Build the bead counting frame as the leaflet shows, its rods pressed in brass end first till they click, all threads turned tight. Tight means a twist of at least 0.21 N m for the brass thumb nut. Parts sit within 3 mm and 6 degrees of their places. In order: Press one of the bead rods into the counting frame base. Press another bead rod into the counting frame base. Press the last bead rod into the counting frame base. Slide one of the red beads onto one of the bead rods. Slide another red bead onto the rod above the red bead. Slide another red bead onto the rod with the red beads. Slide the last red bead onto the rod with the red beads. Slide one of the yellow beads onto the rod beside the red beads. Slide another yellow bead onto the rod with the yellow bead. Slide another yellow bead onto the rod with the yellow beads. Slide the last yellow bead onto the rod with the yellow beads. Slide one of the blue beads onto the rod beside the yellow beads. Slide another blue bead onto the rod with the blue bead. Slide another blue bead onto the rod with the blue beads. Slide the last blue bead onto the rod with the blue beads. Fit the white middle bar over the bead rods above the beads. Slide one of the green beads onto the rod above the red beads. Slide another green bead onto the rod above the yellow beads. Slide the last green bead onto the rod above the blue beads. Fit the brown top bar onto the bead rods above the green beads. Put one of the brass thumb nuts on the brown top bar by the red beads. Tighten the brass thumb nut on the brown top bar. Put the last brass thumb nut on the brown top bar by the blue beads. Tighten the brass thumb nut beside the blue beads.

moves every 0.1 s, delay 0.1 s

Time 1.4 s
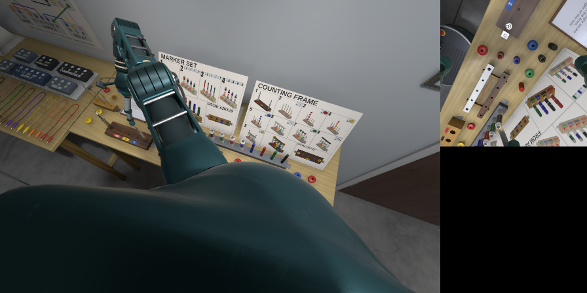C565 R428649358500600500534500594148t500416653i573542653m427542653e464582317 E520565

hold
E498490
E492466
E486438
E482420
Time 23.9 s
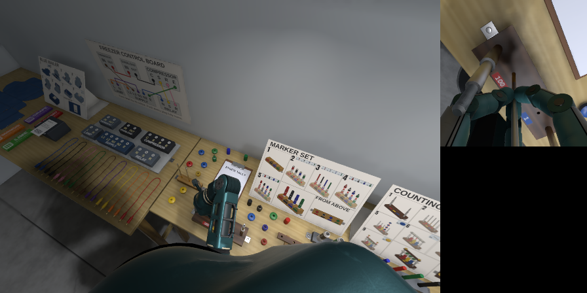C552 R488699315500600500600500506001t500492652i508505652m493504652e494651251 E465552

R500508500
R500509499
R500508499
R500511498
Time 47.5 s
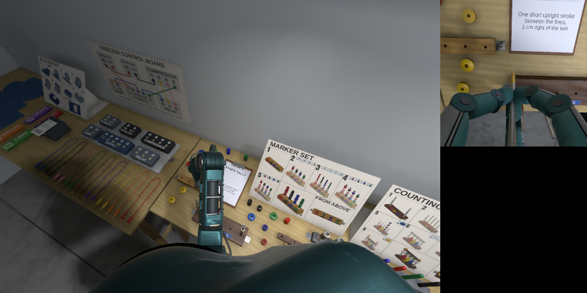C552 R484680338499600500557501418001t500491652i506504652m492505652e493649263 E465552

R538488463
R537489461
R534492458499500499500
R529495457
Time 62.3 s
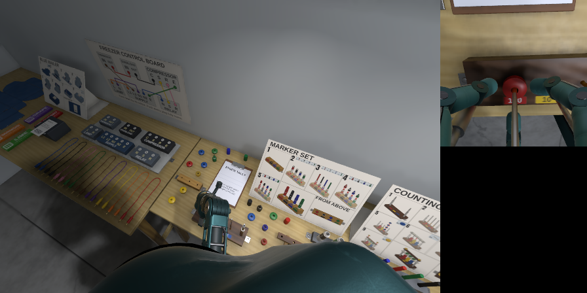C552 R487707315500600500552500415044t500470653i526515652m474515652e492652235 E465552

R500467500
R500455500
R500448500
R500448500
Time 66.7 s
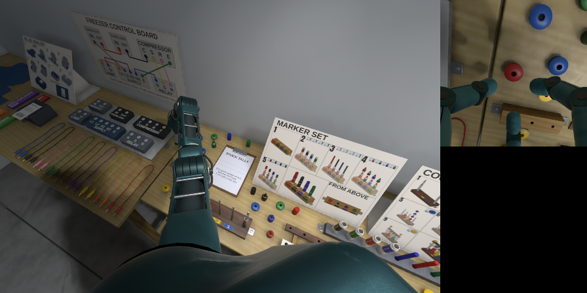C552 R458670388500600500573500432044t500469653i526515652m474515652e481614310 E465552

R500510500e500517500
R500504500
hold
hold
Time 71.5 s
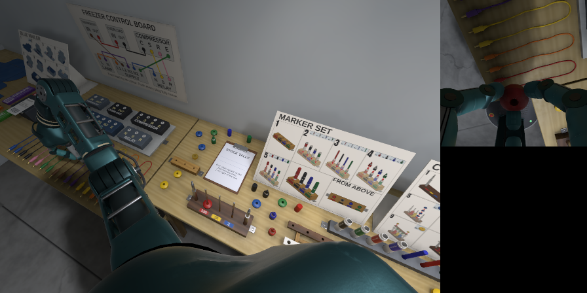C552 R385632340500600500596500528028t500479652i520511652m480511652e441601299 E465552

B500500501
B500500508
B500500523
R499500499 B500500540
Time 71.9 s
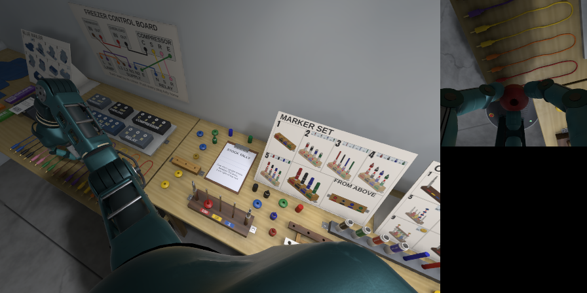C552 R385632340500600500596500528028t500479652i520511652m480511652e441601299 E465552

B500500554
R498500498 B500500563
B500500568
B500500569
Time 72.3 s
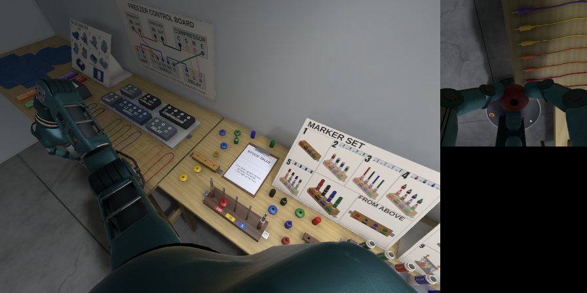C552 R384632339500600500596500528028t500479652i520511652m480511652e441601298 E465552

B500500566
R500500500 B500500559
R500500500 B500500548
B500500534
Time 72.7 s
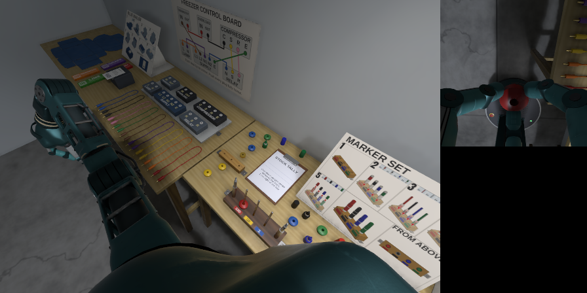C552 R384632339500600500596500528028t500479652i520511652m480511652e442601300 E465552

R502500501 B500500517
R502500502 B497500504
R502500502 B489500499
B478500499
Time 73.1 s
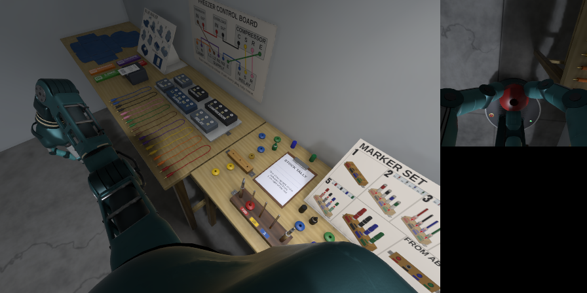C552 R385632339500600500596500528028t500479652i520511652m480511652e441601298 E465552

B468500500
B458500500
B450500500
B443500501
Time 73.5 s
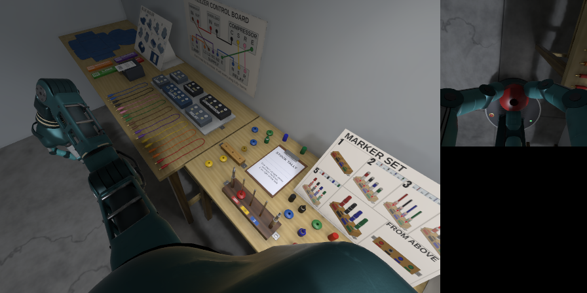C552 R385632339500600500596500528028t500479652i520511652m480511652e440601301 E465552

B438500501
B435500501
B433500500
B433500500
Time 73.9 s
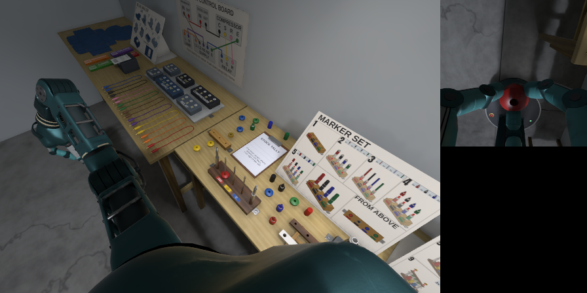C552 R385632340500600500596500528028t500479652i520511652m480511652e439601301 E465552

B434500500
B438500501
B444500501
B451500500
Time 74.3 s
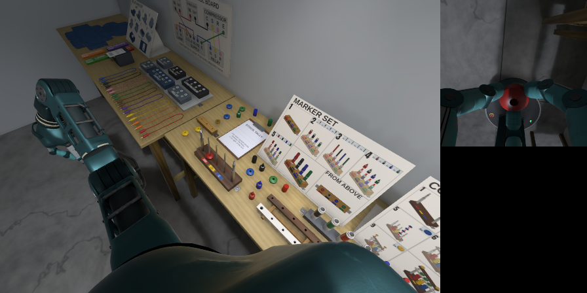C552 R384632340500600500596500528028t500479652i520511652m480511652e439601301 E465552

R499501502 B459500500
B469500500
B479500500
B490500500
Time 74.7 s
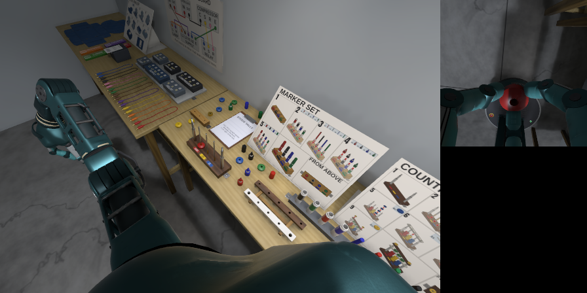C552 R384632340499600500596500528028t500479652i520511652m480511652e440601300 E465552

B497500496
B500500488
Rt500507498i489493495m511492495 B501500476
B501500464
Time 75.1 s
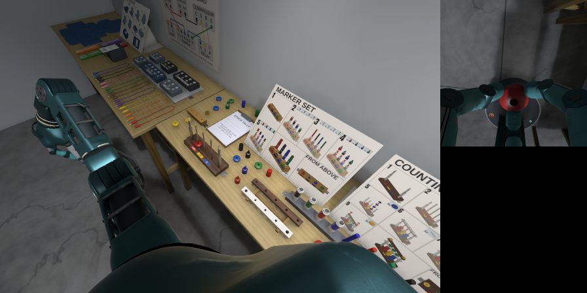C552 R385632340500600500596500528028t500479652i520511652m480511652e441601298 E465552

R502499500 B500500453
R502500501 B500500444
B500500437
R501500501 B500500431
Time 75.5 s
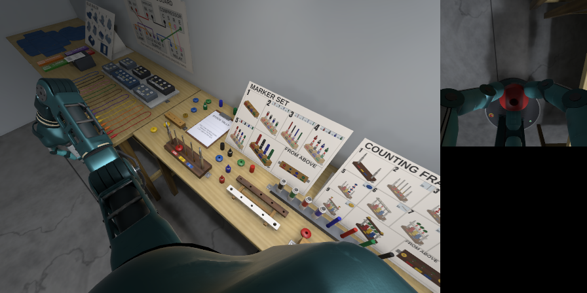C552 R385632340500600500596500528028t500478652i520511652m480511652e439601297 E465552

B500500426
B500500423
B500500422
R500500500t500507497i489493495m511492495 B500500422
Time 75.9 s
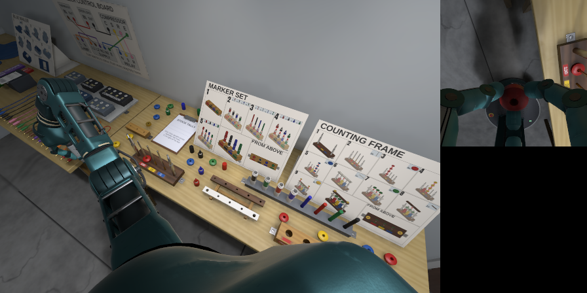C552 R385632340500600500596500528028t500478652i520511652m480511652e439601297 E465552

Ri489493495m511492495 B500500424
Ri489493495m511492495 B500500427
Ri489493495m511492494 B500500433
Ri489493495m511492494 B500500440
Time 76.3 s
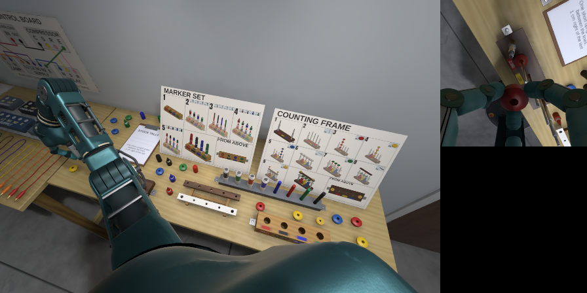C552 R385632340500600500596500528028t500479652i520511652m480511652e439601297 E465552

Ri489493495m511492494 B500500449
R499500499i489492495m511492495 B500500459
Ri489492495m511492495 B500500469
R499500499i489492495m511492495 B500500480
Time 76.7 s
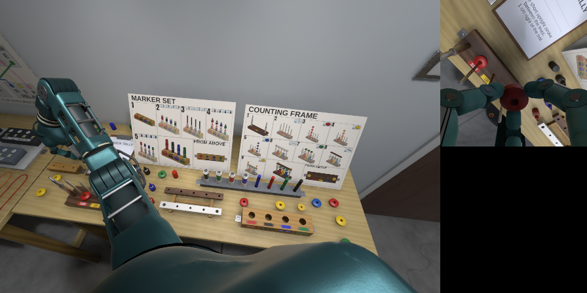C552 R385632340500600500596501528028t500479652i520511652m480511652e440601298 E465552

R499500499i489492495m511492495 B500500491
R499500498i489492495m511492495
Ri489492495m511492494
Ri489492495m511492494
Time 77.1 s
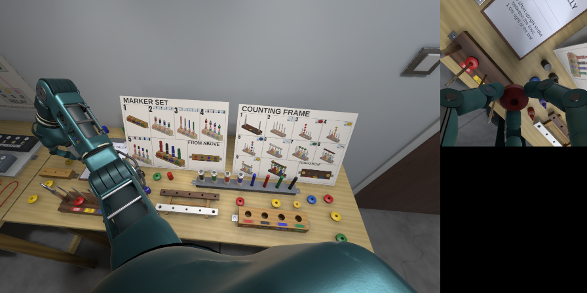C552 R385632339500600500596500528028t500479652i520511652m480511652e441601298 E465552

Ri489492494m511492494
Ri489492495m511492495
Ri489492495m511492495
Ri489492495m511492495
Ri489492495m511492495
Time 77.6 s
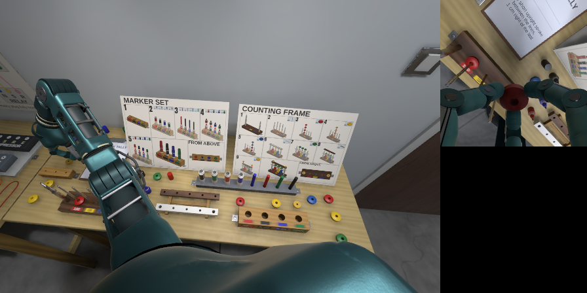C552 R385632339500600500596500528028t500479652i520511652m480511652e441601298 E465552

Ri489492494m511492494
Ri489492494m511492494
R497500496500499500500i489492494m511492494
R492501490500498500500i489492495m511492495
R485503481500495500500i489492495m511492495
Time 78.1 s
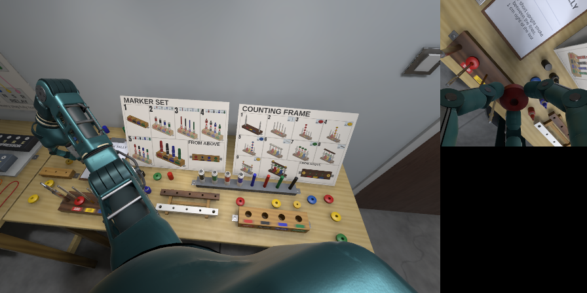C552 R384632339500600500596500528028t500478652i520511652m480511652e441601298 E465552

R478504473500493500500i489492495m511492495
R474504468500492500500i489492495m511492495
R474505467500492500500i489492495m511492495
R477505471500493500500i489492495m511492495
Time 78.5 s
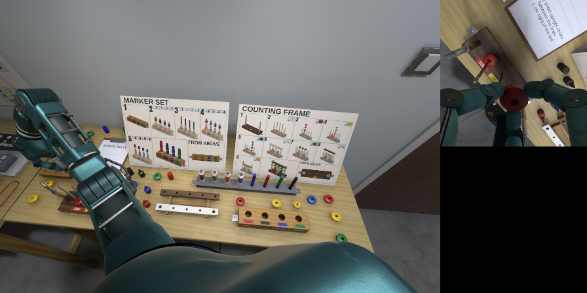C552 R374634327500600500592500538028t500479652i520511652m480511652e434602291 E465552

R482505477500494500500i489492494m511492494
R490506486i489492494m511492494
R497508495i489492494m511492494
R499506499i489492495m511492495
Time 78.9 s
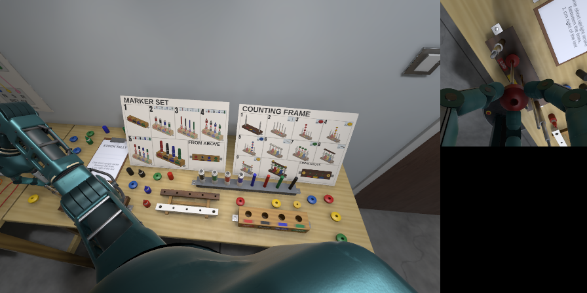C552 R368636319500600500590500545028t500478652i520511652m480511652e431603288 E465552

Ri489492495m511492495
Ri489492495m511492495
Ri489492495m511492495
Ri489492495m511492495
R501505501i489492494m511492494
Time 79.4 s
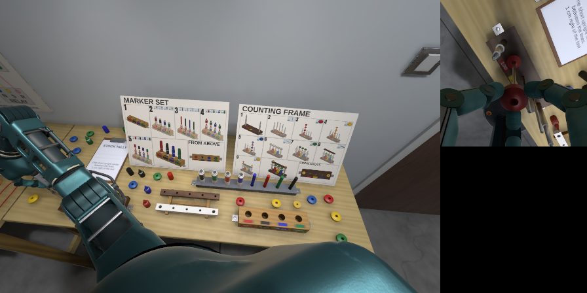C552 R368638318500600500590500544028t500479652i520511652m480511652e432603287 E465552

R500513501i489492494m511492494
R500521500i489492494m511492494
R500526500i490492495m511492495
R500535500i490492495m511492495
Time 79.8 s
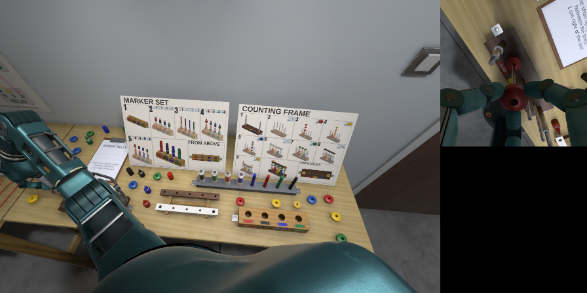C552 R368644318500600500590500544028t500478652i520511652m480511652e433606286 E465552

R500541500t500506498i492494496m509493496
R501542500t500502499i497498498m503497498
R500538500t500499500i501500500m499500500
R500528500t500499500
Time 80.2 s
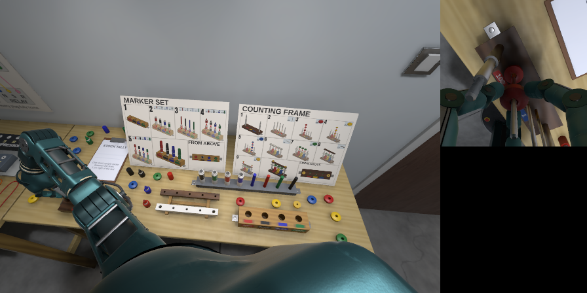C552 R368661318500600500590500544029t500478652i520512652m480512652e435610285 E465552

R500517500t500498500i501501500m499501500
R500508500t500498500i502501500m498501500
Rt500494500i504503500m496503500
Rt500494500i505503500m495503500
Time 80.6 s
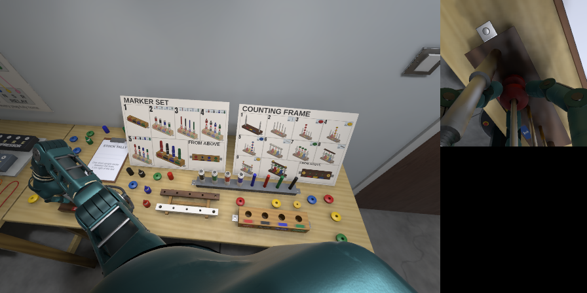C552 R368668318500600500590500544033t500476652i522513652m478513652e435611285 E465552

Rt500495500
hold
hold
R500492500
